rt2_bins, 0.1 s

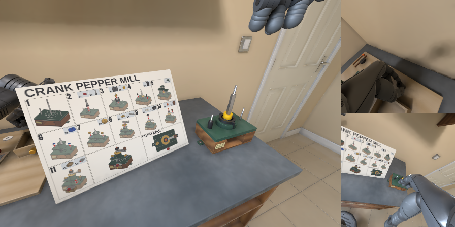R 304 -87 386, -3 0 -100, 100 0 -3, 96, tips 15 -12 123, 21 106 124, 4 106 125, -13 107 122, -28 104 102. L 656 567 40, 17 -3 -99, -17 -99 0, 3, tips 15 -34 124, 16 -61 125, 6 -43 72, -10 -40 63, -21 -39 57. Base. Head 0 17. Camera 216 2 367, 86 0 -52, 0 -100 0

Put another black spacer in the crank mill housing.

0 128 128 128 128 128 128 0 128 128 128 128 128 128 128 128 128 128 128 128 128 128 128 128 128 132 128 128 128 255 128 128 128 128 128 128 128 128 127 128 128 127 128 128 127 128 128 128 128 128
